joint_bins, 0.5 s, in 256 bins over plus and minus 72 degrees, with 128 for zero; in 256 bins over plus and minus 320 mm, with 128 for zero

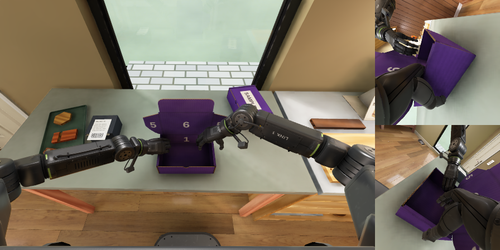R joints 52 43 -72 102 -99 58 143, 451 -91 959, 0 -5 -100, 7 100 -5, 70, tips 13 -2 104, 18 81 105, 3 81 105, -10 81 102, -23 82 89. L joints 49 50 -88 100 62 -16 -45, 479 113 890, 49 -7 -87, -2 99 -10, 24, tips 10 -20 104, 17 -56 104, 2 -57 105, -10 -58 102, -23 -76 91. Torso joints 856. Base. Head 0 52. Camera 129 0 1519, 61 0 -79, 0 -100 0

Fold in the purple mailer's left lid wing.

112 119 140 136 89 127 175 222 128 128 128 128 128 128 128 128 128 128 128 128 128 128 128 121 147 152 135 220 111 67 96 128 127 128 128 128 128 128 128 128 128 128 128 128 129 128 128 128 128 128 128 128
